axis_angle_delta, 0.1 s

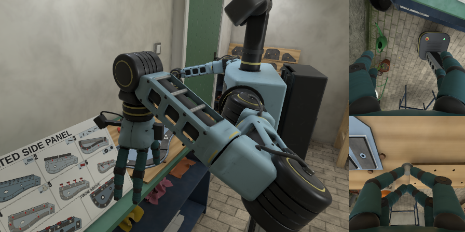R 341 -519 910, -25 6 -97, -27 -96 1, 7, tips 19 -10 130, 19 12 130, -19 5 131, -19 -6 131. L 272 409 1124, 0 0 -100, 0 -100 0, 112, tips 19 66 131, 19 -66 131, -19 -66 131, -19 66 131. Base. Camera 118 825 1444, 19 -90 -38, -97 -22 5

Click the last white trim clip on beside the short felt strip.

right position: 2.5 7.4 -0.5; rotation: 0.91 -0.39 -0.16 0.4; gripper: 0.0; thumb: 0.0 1.1 -0.5; index: 0.0 -1.8 -0.9; middle: 0.0 -1.9 -1.1; ring: 0.0 1.9 -1.1
left position: 0.0 0.0 0.0
base: 0.0 0.0 0.0
